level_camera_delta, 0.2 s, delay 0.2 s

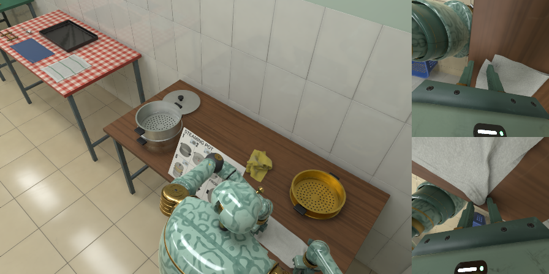R 399 1441 545, -17 98 -3, 98 17 -3, 30. L 216 1435 727, -9 99 -11, 69 15 70, 30. Base. Camera 1462, -1 72 69, 100 1 0

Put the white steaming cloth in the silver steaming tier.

R500484501500500500514 L500483500501500501514 B500500500
